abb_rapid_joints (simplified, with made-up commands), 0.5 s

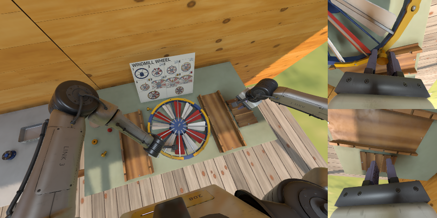R joints 58 88 -86 111 -102 64 -84, 356 -508 193, 0 1 -100, 95 32 0, 22. L joints 88 -2 -140 122 56 -51 -159, 254 20 107, 0 0 -100, -90 44 0, 27. Torso joints 484. Base. Head -15 69. Camera 214 -14 801, 35 -9 -93, -26 -97 0
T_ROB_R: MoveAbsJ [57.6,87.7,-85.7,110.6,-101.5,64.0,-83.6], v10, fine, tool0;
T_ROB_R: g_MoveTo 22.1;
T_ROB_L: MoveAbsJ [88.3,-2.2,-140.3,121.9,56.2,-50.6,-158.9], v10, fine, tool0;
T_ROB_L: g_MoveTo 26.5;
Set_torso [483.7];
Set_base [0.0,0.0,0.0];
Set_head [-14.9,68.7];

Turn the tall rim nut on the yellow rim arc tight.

T_ROB_L: MoveAbsJ [88.0,-1.8,-140.0,122.0,55.8,-50.7,-157.8], v10, fine, tool0;
T_ROB_L: g_MoveTo 41.5;
